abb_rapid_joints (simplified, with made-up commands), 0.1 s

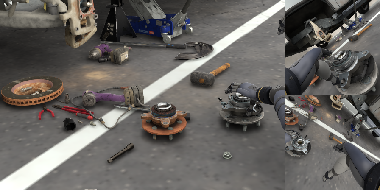R joints 99 55 -93 105 -114 70 -125, 592 -241 364, 0 0 -100, 100 0 0, 96, tips 15 -12 123, 21 106 124, 4 106 125, -13 107 122, -28 104 102. L joints 35 8 -57 73 -33 -43 73, 673 -14 121, 57 -8 -82, -81 11 -58, 96, tips 13 14 122, 21 -106 124, 4 -106 125, -13 -107 122, -28 -104 102. Torso joints 11. Camera -196 1280 853, 68 -60 -41, -68 -73 -5
T_ROB_R: MoveAbsJ [98.6,54.5,-92.7,105.1,-113.7,70.1,-124.8], v10, fine, tool0;
T_ROB_R: g_MoveTo 96.0;
T_ROB_R: Set_thumb [14.9,-12.0,123.1];
T_ROB_R: Set_index [21.1,105.6,124.2];
T_ROB_R: Set_middle [3.9,106.3,125.3];
T_ROB_R: Set_ring [-12.5,106.7,121.6];
T_ROB_R: Set_little [-28.2,104.3,102.2];
T_ROB_L: MoveAbsJ [34.9,7.9,-56.9,72.6,-32.7,-42.9,73.0], v10, fine, tool0;
T_ROB_L: g_MoveTo 96.0;
T_ROB_L: Set_thumb [12.8,14.4,122.1];
T_ROB_L: Set_index [20.8,-106.0,124.1];
T_ROB_L: Set_middle [4.0,-106.4,125.3];
T_ROB_L: Set_ring [-12.5,-106.9,121.5];
T_ROB_L: Set_little [-28.1,-104.4,102.2];
Set_torso [11.2];

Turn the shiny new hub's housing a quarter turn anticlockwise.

T_ROB_L: MoveAbsJ [34.3,6.5,-57.0,72.8,-33.8,-44.2,73.0], v150, fine, tool0;
T_ROB_L: Set_thumb [17.8,16.3,122.1];
T_ROB_L: Set_index [21.3,-107.0,123.5];
T_ROB_L: Set_middle [4.0,-106.2,125.3];
